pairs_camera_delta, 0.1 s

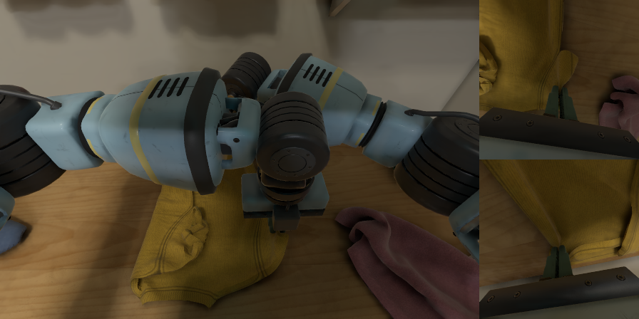R 10 -40 573, 0 46 89, -100 0 0, 3. L 66 113 391, 6 66 75, 100 -5 -4, 5. Base. Head 0 45. Camera 407, 0 -71 -71

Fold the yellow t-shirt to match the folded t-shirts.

R: position x=-5 y=-4 z=-3 rotation rx=+0.0 ry=-0.1 rz=+0.0 grip=-1 | L: position x=-15 y=-9 z=-9 rotation rx=+0.0 ry=+2.1 rz=-2.2 grip=-3 | base forward=+0 left=+0 turn_left=+0.0
